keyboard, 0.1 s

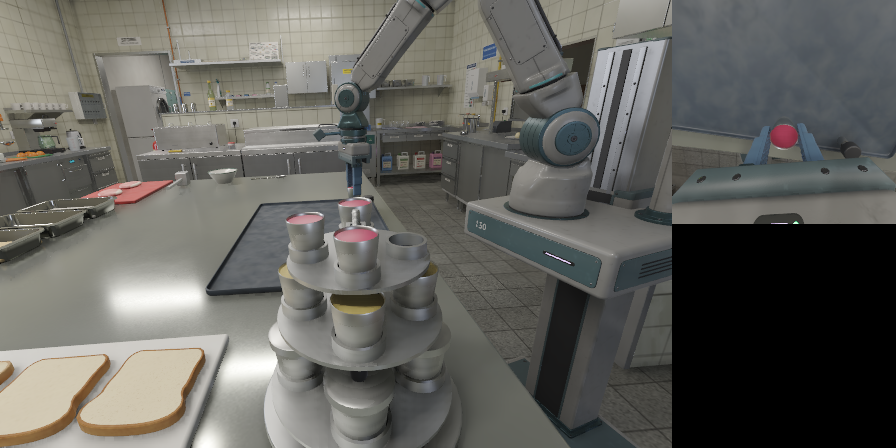R 39 200 841, -1 100 1, -29 -1 96, 36. Camera 1170, -2 33 94, 100 5 0

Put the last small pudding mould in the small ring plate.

> r8 s22 x35
